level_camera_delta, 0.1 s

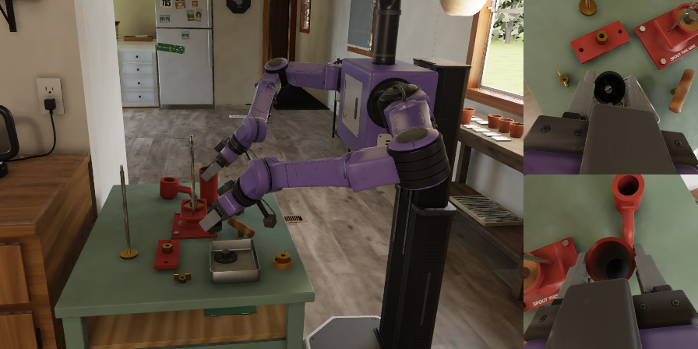R -166 502 1435, -70 71 6, 8 0 100, 60. L -112 486 1035, -60 70 37, 52 -1 86, 42. Base. Camera 616, 1 33 94, 100 -2 0

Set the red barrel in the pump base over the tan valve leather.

R501476499500500501490 L543559490501515500491 B500500500
